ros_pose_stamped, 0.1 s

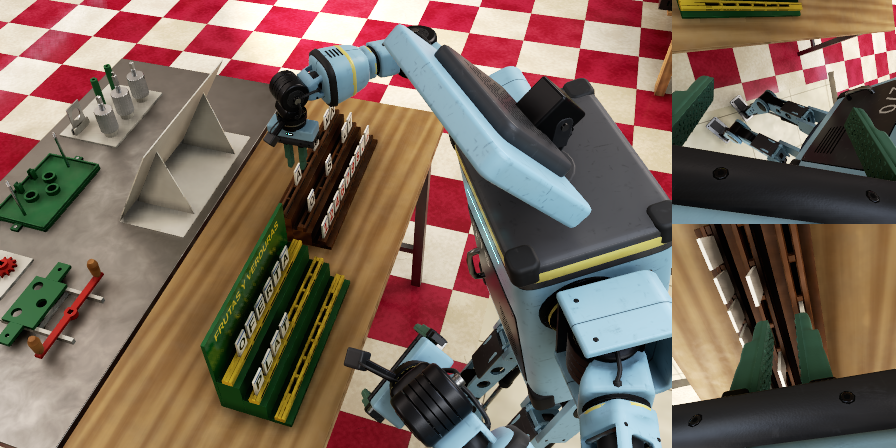R 400 -507 190, 0 1 -100, 89 -46 0, 20. L 320 211 414, 3 -70 -71, -74 -49 46, 110. Base. Camera 448 701 1253, -7 -68 -73, -99 16 -4
right_pose: {position: {x: 0.4001, y: -0.5072, z: 0.1895}, orientation: {x: -0.854, y: -0.520, z: -0.002, w: 0.002}}
right_gripper: {position: 0.0199}
left_pose: {position: {x: 0.3204, y: 0.2107, z: 0.4135}, orientation: {x: 0.848, y: -0.370, z: 0.165, w: 0.341}}
left_gripper: {position: 0.1100}
base: {forward: 0.0000, left: 0.0000, turn_left: 0.000}

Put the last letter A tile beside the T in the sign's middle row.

right_pose: {position: {x: 0.4001, y: -0.5384, z: 0.1766}, orientation: {x: -0.854, y: -0.521, z: -0.002, w: 0.000}}
left_pose: {position: {x: 0.3201, y: 0.2107, z: 0.4138}, orientation: {x: 0.848, y: -0.370, z: 0.164, w: 0.341}}
base: {forward: -0.0001, left: -0.0001, turn_left: 0.000}
